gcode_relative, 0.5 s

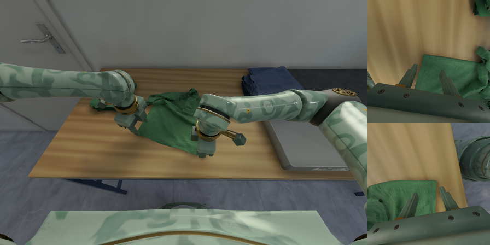R 344 -68 52, 6 0 -100, -99 14 -6, 53. L 434 173 51, 5 -3 -100, 94 -34 6, 56. Base. Head 0 55. Camera 158 0 471, 57 0 -82, 0 -100 0

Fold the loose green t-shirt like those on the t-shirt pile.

T1 G91 G1 X0.8 Y0.0 Z-34.0
T2 G91 G1 X0.5 Y-0.9 Z-33.8
